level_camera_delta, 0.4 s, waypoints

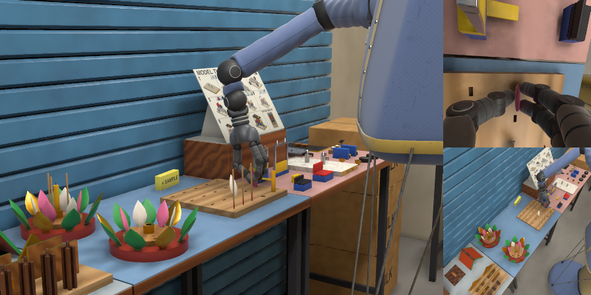R 102 466 1927, 22 96 -15, 79 -27 -55, 6, tips 0 -15 176, 15 13 178, -15 13 178. Base. Camera 503, 0 19 98, 100 1 0

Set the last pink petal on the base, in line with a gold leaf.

R500495500500500500494t500511496i500490497m500491497 B500500500
